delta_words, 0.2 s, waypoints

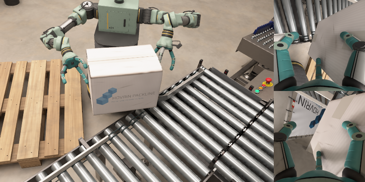R -214 843 867, 50 17 -85, 86 -5 50, 132, tips 0 -75 146, 65 36 146, -65 35 147. L 197 819 968, -16 76 -63, -27 -64 -71, 117, tips 0 69 146, 59 -34 147, -52 -34 148. Camera 1788, 6 73 68, 100 -9 0

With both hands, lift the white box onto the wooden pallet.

R left 37 up 4 away 32 tipaway 3 ccw 4 open 10t500500500i491527495m484536483 L left 76 away 20 tipaway 3 open 25t500520494i500500500m469509493
